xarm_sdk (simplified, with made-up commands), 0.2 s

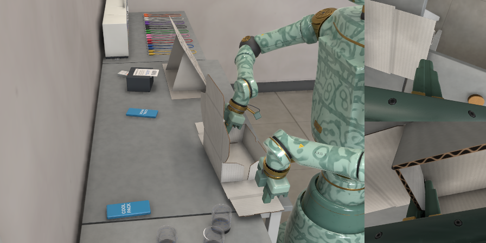R 464 -109 30, 38 8 -92, -9 99 5, 3. L 418 293 83, 1 -20 -98, -8 98 -20, 0. Base. Camera 759 1128 856, -10 -85 -51, -99 11 1
right.set_servo_cartesian([464.4, -108.5, 30.2, 177.0, 22.6, -175.9])
right.set_gripper_position(21)
left.set_servo_cartesian([417.9, 292.7, 83.0, -168.4, -0.5, -175.6])
left.set_gripper_position(0)
base.move(0.0, 0.0, 0.0)

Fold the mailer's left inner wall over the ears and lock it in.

right.set_servo_cartesian([464.7, -110.2, 32.7, 172.5, 22.3, -177.6])
right.set_gripper_position(0)
left.set_servo_cartesian([417.1, 302.8, 43.1, -159.5, 0.0, -175.6])
left.set_gripper_position(4)
base.move(0.1, 0.0, 0.0)
